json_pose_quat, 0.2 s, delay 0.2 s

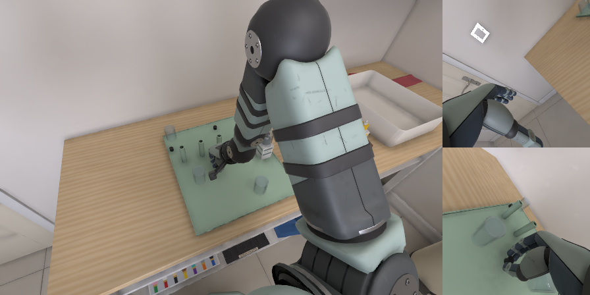R 467 -254 45, 0 -1 -100, 100 -2 0, 11, tips 13 25 105, 20 49 106, 5 49 106, -8 33 55. L 457 326 203, 0 0 -100, -100 0 0, 81, tips 13 10 103, 18 -89 104, 3 -89 105, -11 -90 102. Base. Head -33 48. Camera 120 -43 599, 55 -36 -75, -54 -84 0
{"right": {"position": [0.467, -0.254, 0.045], "rotation": [0.003, 0.714, 0.700, -0.001], "gripper": 0.011, "thumb": [0.013, 0.025, 0.105], "index": [0.020, 0.049, 0.106], "middle": [0.005, 0.049, 0.106], "ring": [-0.008, 0.033, 0.055]}, "left": {"position": [0.457, 0.326, 0.203], "rotation": [0.001, 0.707, -0.707, -0.001], "gripper": 0.081, "thumb": [0.013, 0.010, 0.103], "index": [0.018, -0.089, 0.104], "middle": [0.003, -0.089, 0.105], "ring": [-0.011, -0.090, 0.102]}, "base": [0.000, 0.000, 0.000], "head": [-0.574, 0.845]}

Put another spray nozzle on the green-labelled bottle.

{"right": {"position": [0.454, -0.302, 0.121], "rotation": [0.002, 0.751, 0.660, -0.002], "gripper": 0.000, "thumb": [0.013, 0.035, 0.102], "index": [0.019, 0.048, 0.104], "middle": [0.005, 0.044, 0.103], "ring": [-0.008, 0.033, 0.052]}, "left": {"position": [0.457, 0.327, 0.204]}}
